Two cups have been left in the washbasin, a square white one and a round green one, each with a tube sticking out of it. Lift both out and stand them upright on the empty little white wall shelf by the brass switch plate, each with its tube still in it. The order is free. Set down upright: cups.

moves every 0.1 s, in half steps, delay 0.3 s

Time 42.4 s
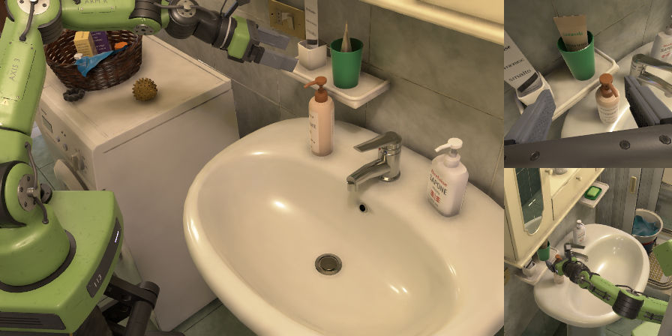C539 R507620488588547509510500400089e396576463

hold
hold
hold
hold
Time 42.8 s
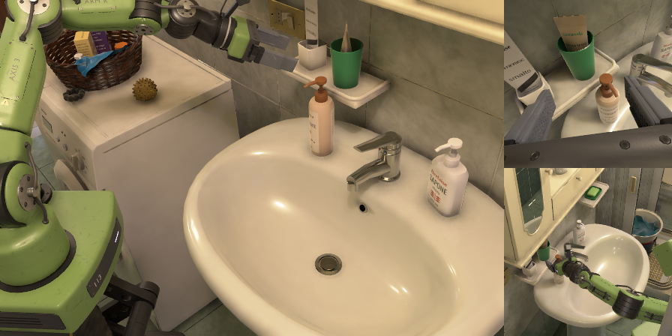C539 R507620488588547509510500400089e396576463

done
